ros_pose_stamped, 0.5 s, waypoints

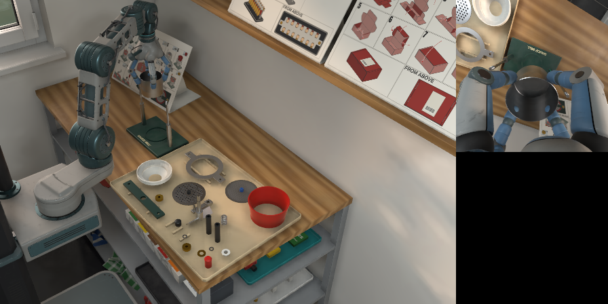R 543 214 278, 0 0 -100, 35 94 0, 76, tips 0 -47 157, 48 0 157, 0 48 158, -48 0 157. Base. Camera -220 -1282 1263, 47 62 -63, 80 -60 1
pose: {position: {x: 0.5432, y: 0.2139, z: 0.2779}, orientation: {x: -0.177, y: -0.984, z: 0.002, w: 0.002}}
gripper: {position: 0.0762}
thumb: {thumb_x: 0.0000, thumb_y: -0.0473, thumb_z: 0.1569}
index: {index_x: 0.0476, index_y: 0.0000, index_z: 0.1572}
middle: {middle_x: 0.0000, middle_y: 0.0479, middle_z: 0.1575}
ring: {ring_x: -0.0484, ring_y: 0.0000, ring_z: 0.1574}
base: {forward: 0.0000, left: 0.0000, turn_left: 0.000}

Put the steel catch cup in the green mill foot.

pose: {position: {x: 0.5429, y: 0.2133, z: 0.1657}, orientation: {x: -0.177, y: -0.984, z: 0.001, w: 0.001}}
gripper: {position: 0.0613}
thumb: {thumb_x: 0.0000, thumb_y: -0.0318, thumb_z: 0.1529}
index: {index_x: 0.0239, index_y: 0.0000, index_z: 0.1507}
middle: {middle_x: 0.0000, middle_y: 0.0231, middle_z: 0.1506}
ring: {ring_x: -0.0238, ring_y: 0.0000, ring_z: 0.1509}
